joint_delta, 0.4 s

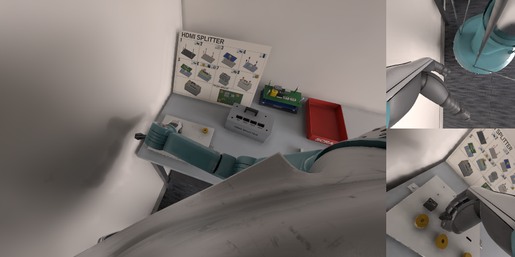R joints 18 -1 -40 90 -28 -97 80, 431 -101 883, 0 0 -100, 71 -71 0, 24, tips 15 27 124, 21 66 125, 4 66 125. L joints -34 12 -9 80 10 -49 7, -22 257 644, -71 0 -70, -70 3 71, 96, tips 15 12 123, 21 -106 124, 4 -106 125. Torso joints 437. Base. Head -26 57. Camera 94 -30 1479, 49 -23 -84, -43 -90 0

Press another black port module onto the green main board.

R500500500500500500500491t500504500i500494500m500494500 B500500500 E501500
